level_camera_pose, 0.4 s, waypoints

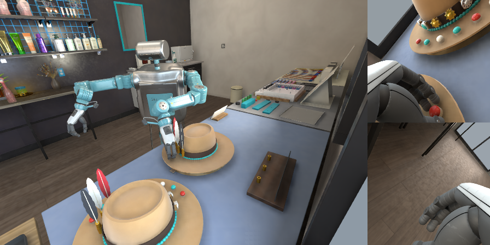R -621 434 834, 1 100 9, -59 8 -81, 25, tips 15 27 124, 24 67 125, 6 67 125. L -95 469 633, 0 100 -1, -45 0 89, 19, tips 15 -30 125, 25 -63 126, 6 -63 125. Base. Camera 1320, -3 44 90, 100 6 0
R345609459501600509441508419025t500500500i500500500m500500500 L476617408500600499455500589019t500500500i500500500m500500500 B500500500

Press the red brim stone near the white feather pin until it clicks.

R345609459501600509442507419025 L476614408500600499455500589018i499500500
